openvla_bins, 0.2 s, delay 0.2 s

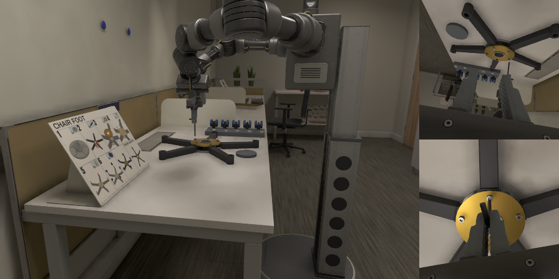R -83 -100 1605, -1 97 24, 31 -23 92, 5. L -41 -149 1137, 17 52 83, -97 -5 23, 30. Base. Camera 429, 0 -97 -24

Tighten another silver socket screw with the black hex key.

129 127 126 128 41 107 0 128 128 128 128 128 128 69 128 128 128
